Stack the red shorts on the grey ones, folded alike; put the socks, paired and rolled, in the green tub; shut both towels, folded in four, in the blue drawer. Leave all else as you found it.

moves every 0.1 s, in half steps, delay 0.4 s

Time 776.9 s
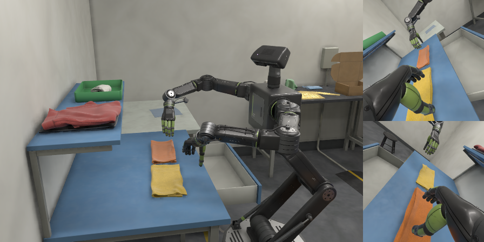C519 R481659674501600492501492400077t515501624i521593625m504593625r488593622l473594607e537603746 L513653572493598516539518410078t515500625i521407626m504407625r487406622l472405607e594611520

R479538495502494501500
R482542497502496501500
R487546501502498501500
R490544500
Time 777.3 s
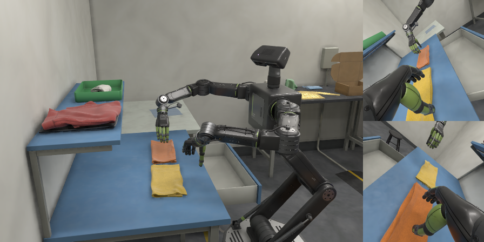C519 R474666671501600495507495400074t515502624i521592625m504592625r488592622l472594607e531608735 L513653572493598516539518410078t515500625i521407626m504407625r487406622l472405607e595611520

R494528501
hold
hold
hold
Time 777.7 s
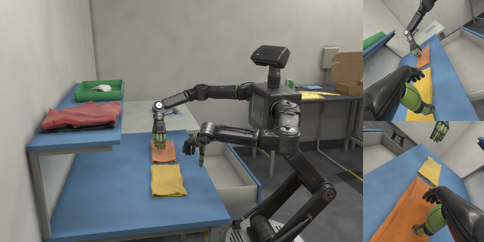C519 R469676669501600497511497401074t515502624i521591625m504591625r488592621l472593608e528613727 L513653572493598516539518410078t515500625i521407626m504407625r487406622l472405607e595611520

hold
hold
hold
R503496502
hold
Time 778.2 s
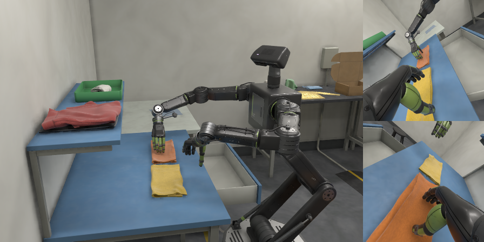C519 R468680669500600497511497401074t515502624i521591625m504591625r488592621l472593608e528616725 L513653572493598516539518410078t515500625i521407626m504407625r487406622l472405607e595611520

hold
hold
R502500501
R502504501
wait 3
R504500501
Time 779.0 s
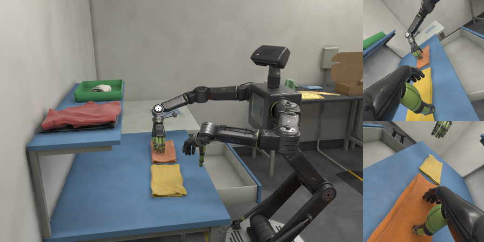C519 R468680669500600497511497401074t515502624i521591625m504591625r488592621l472593608e528616725 L513653572493598516539518410078t515500625i522407626m504407625r487406622l472405607e595611520

R503502502
R503502502
hold
hold
hold
